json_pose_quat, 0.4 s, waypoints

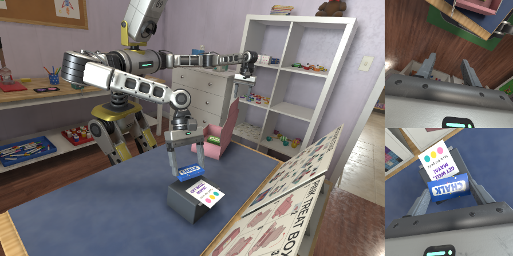R 552 -389 130, 36 -23 -90, -54 -84 0, 84. L 567 234 225, 0 0 -100, -100 0 0, 56. Base. Camera 737 -869 494, -33 85 -41, 91 41 11
{"right": {"position": [0.552, -0.389, 0.130], "rotation": [0.063, 0.937, -0.274, 0.210], "gripper": 0.084}, "left": {"position": [0.567, 0.234, 0.225], "rotation": [0.001, 0.708, -0.706, -0.001], "gripper": 0.056}, "base": [0.000, 0.000, 0.000]}

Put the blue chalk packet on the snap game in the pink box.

{"right": {"position": [0.530, -0.237, 0.127], "rotation": [0.040, 0.960, -0.176, 0.213], "gripper": 0.082}}
